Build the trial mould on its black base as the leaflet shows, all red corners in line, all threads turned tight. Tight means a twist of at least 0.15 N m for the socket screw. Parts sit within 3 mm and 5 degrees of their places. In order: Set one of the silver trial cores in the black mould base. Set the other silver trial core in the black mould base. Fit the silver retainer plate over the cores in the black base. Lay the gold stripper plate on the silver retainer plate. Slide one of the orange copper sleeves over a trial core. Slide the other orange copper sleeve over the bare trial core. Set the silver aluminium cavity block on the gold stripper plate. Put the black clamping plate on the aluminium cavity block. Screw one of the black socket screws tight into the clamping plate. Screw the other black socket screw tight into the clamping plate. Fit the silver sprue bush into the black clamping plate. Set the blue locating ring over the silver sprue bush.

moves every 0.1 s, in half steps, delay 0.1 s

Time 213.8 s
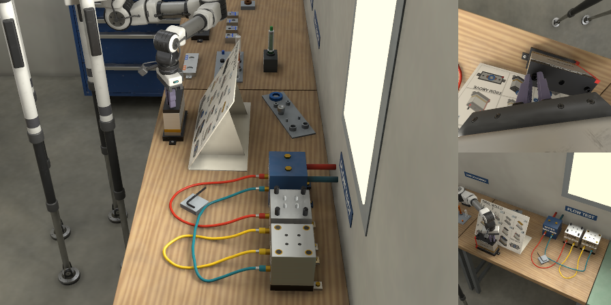C537 R443776690499600500465500594012e479725772

R498500499500614500500
R498500499500614500500e502522496
R498500499500614500500
R497500501500614500500
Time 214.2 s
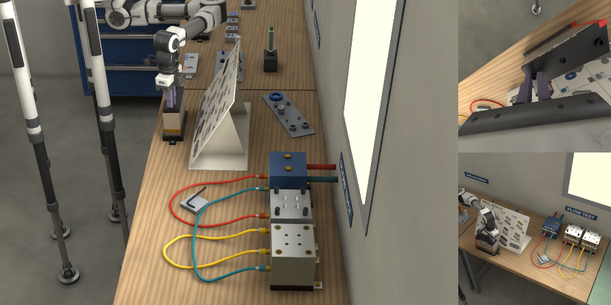C537 R443776689499600500545500589012e480728771

R497500501502612501500
R497500501502614501500
R497500501500614500500e499514497
R497500501500606500500
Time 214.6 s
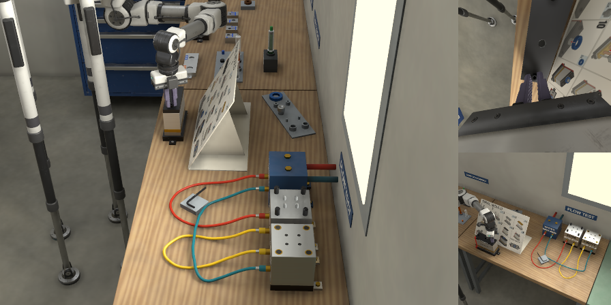C537 R443776689499600501596500528012e480730770

R499498502500568500500
hold
hold
hold
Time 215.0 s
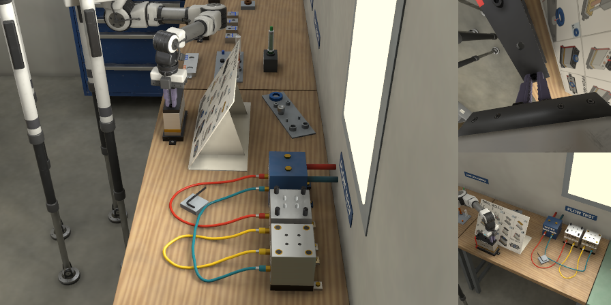C537 R443776689500600501597500477012e480732770

R498498499500500500510
R500498500500500500509
hold
hold
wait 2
